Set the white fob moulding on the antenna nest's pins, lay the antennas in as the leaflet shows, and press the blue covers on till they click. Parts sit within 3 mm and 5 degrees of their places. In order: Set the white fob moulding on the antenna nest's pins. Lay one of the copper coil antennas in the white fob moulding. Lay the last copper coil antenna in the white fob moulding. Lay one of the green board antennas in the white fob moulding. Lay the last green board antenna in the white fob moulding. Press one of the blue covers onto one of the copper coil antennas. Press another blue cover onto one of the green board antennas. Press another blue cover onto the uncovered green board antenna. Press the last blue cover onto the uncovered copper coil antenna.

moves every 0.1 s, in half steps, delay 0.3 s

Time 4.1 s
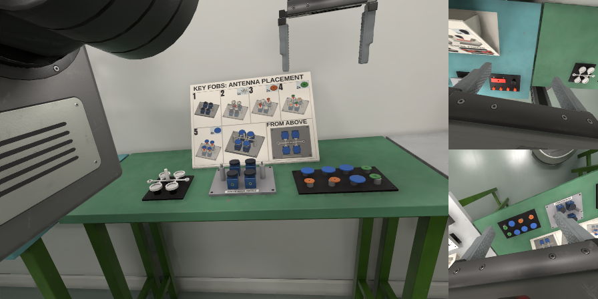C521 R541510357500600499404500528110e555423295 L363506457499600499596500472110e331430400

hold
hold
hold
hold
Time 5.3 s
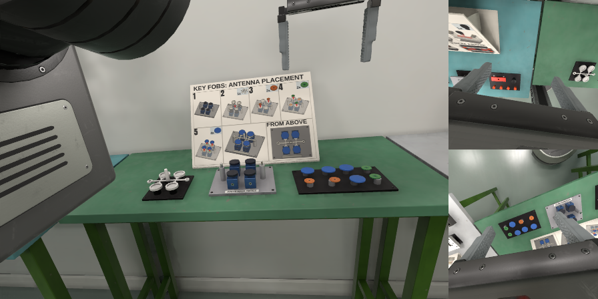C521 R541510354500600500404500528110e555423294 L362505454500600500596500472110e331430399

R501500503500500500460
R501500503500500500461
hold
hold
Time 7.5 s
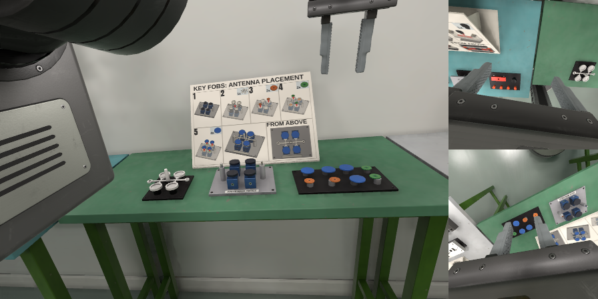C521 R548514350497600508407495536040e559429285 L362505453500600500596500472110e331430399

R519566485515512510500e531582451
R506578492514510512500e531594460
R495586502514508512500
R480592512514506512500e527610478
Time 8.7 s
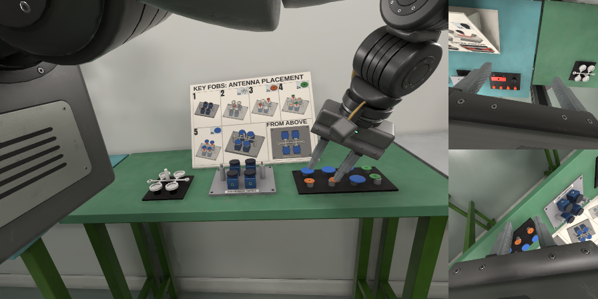C521 R540560354473589536419459542040e575489271 L362504453500600500596500472110e331430399

R405518542493478510500e488536607
R408512537492476502500e485520614
R417506533493474496500e479506616
R430502529493474492500e476488614
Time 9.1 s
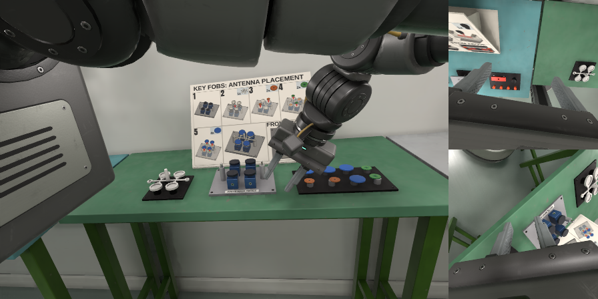C521 R518568364457586528421449535040e575504290 L362505453500600500596500472110e331430399

R441500525492474489500e470478611
R455498521493476483500e468462607
R467496519495478479500e467452596
R480494516496478478500e466446586
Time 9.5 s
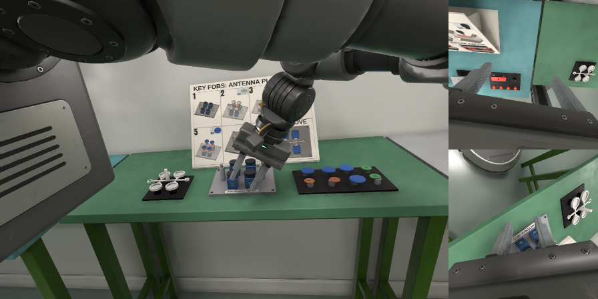C521 R501570372454588515415452523040e571506315 L362505453500600500596500472110e331430399

R492492516495480475500e463444578
R502490517498484474500e460446571
R509488516498488474500e462444559
R515488515499490477500e465444549 Le500498500
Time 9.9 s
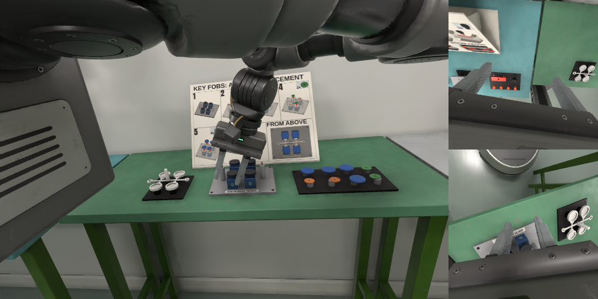C521 R493569376465594504407465509040e564497336 L362505453500600500596500472110e331430399

R518488514501490478500e468446539
R518486512501492478500e468454535
R518486512500494482500e473460526
R515488510500496487500e482466517
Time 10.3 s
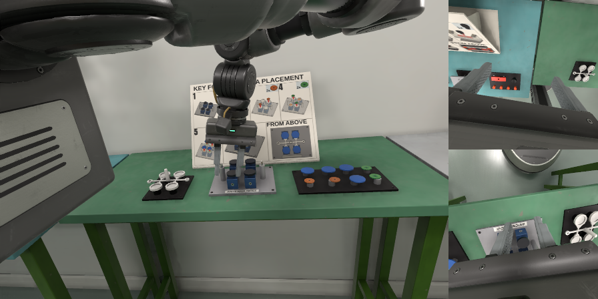C521 R495567380483599500401483500040e556485349 L362505453500600500596500472110e331430399

R511492508501496489500e486474513
R509496505502498492500
hold
hold
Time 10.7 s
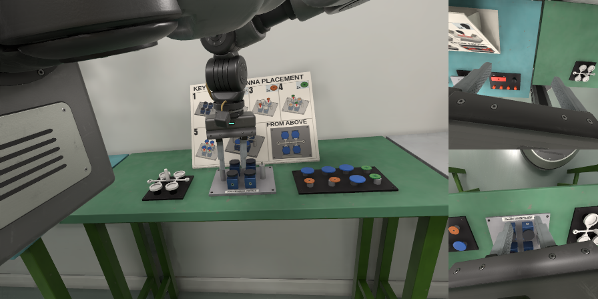C521 R498564382496600500400496495040e550476354 L362505453500600500596500472110e331430399

R498498499
R489490503e489480508
R476482512e474462518
R450484521e453470536
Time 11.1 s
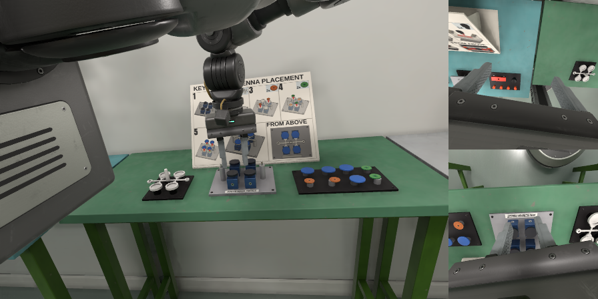C521 R500564383500600500400500494040e549474355 L362505453500600500596500472110e331430399

R429490530
R415494536
R410498541
R410502541
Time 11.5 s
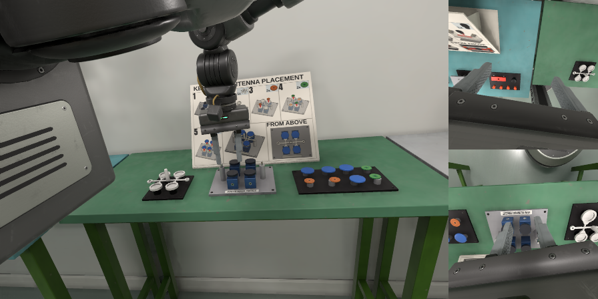C521 R494561385500600501400500494040e544469360 L362504453500600500596500472110e331430399

R410502538
R411502536500500500500e410500541
R409504540
R410508541
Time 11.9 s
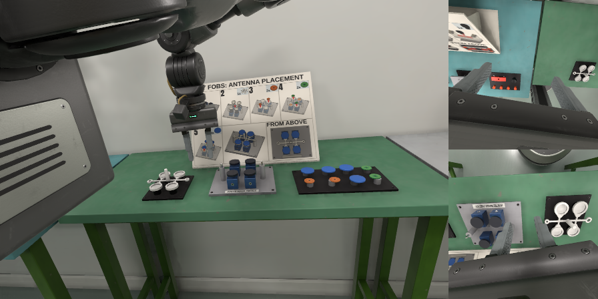C521 R476561394500600500400500494040e527470371 L362505454500600500596500472110e331430399

R419514536
R441526525
R466534513
R486524504
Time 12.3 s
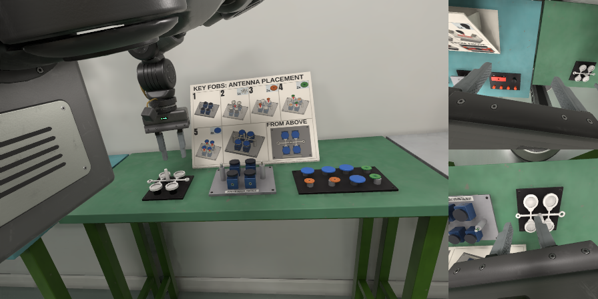C521 R457562402500600500400500494040e508471379 L362505453500600500596500472110e331430399

R497508501
hold
hold
R504518502
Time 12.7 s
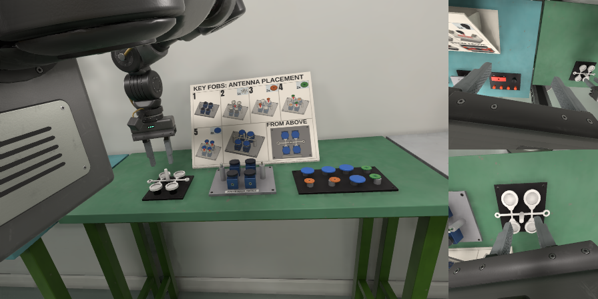C521 R447568406500600500400500494040e498476382 L362505454500600500596500472110e331430399

R509538505
R507550504e496528503
R504550502
R500532500
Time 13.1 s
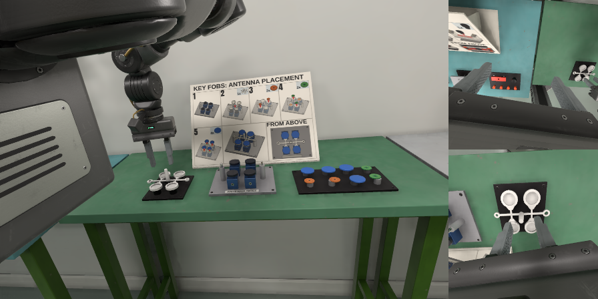C521 R448570406500600500400500494040e499479382 L362505453500600500596500472110e331430399

hold
hold
hold
hold
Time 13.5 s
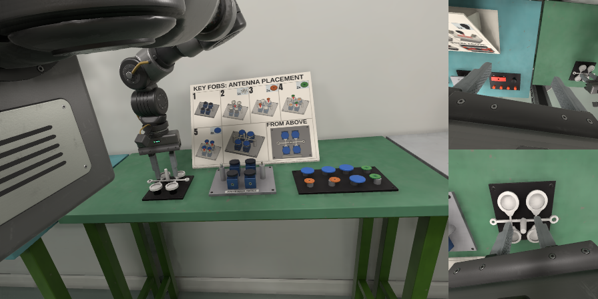C521 R449578407500600500400500494040e498483383 L362505454500600500596500472110e331430399

hold
R500500500500500500460
hold
hold
R501500498
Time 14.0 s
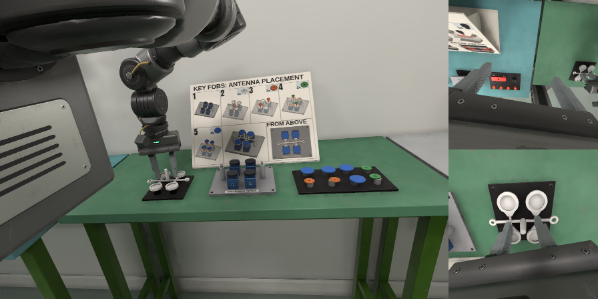C521 R449578407500600500400500494040e498483383 L362505453500600500596500472110e331430399

hold
hold
R500490500
R503472499
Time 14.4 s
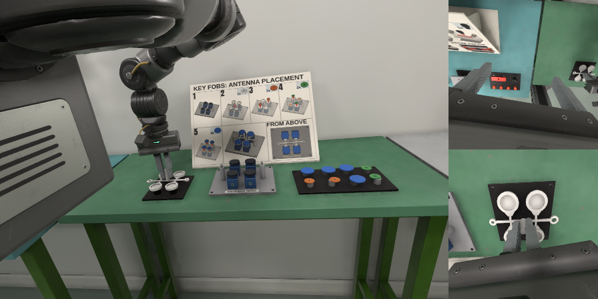C521 R449578407500600500400500494009e498483383 L362505453500600500596500472110e331430399

R519458499
R547452498
R574458496
R592472497e581474475
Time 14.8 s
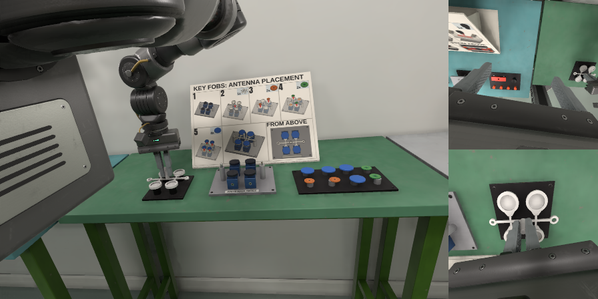C521 R449576407500600500400500494009e498481383 L362505454500600500596500472110e331430399

R601484497e581480471
R602488495e581484466
R600488494e576484463
R602486495e573484460
